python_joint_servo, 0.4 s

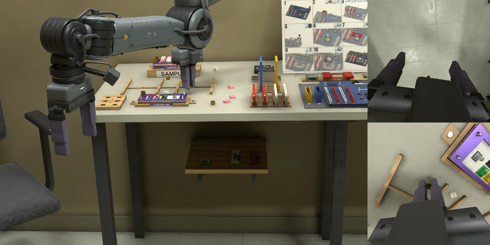R joints -1 36 -43 101 -59 -61 -47, 247 -190 34, 0 0 -100, 48 88 0, 13. L joints 0 2 70 101 5 -103 -75, 166 627 169, 0 0 -100, 0 -100 0, 94. Torso joints 583. Base. Camera -470 1595 616, 36 -87 -35, -93 -37 -5
right.servo_j([-0.013, 0.623, -0.751, 1.759, -1.033, -1.063, -0.814])
right.gripper.move(0.013)
left.servo_j([-0.009, 0.037, 1.217, 1.761, 0.092, -1.794, -1.307])
left.gripper.move(0.094)
torso.move(0.583)
base.move(0.000, 0.000, 0.000)

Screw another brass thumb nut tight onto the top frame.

right.servo_j([0.122, 0.608, -0.904, 1.834, -1.249, -1.080, -1.118])
right.gripper.move(0.007)
left.servo_j([-0.009, 0.037, 1.218, 1.762, 0.092, -1.795, -1.307])
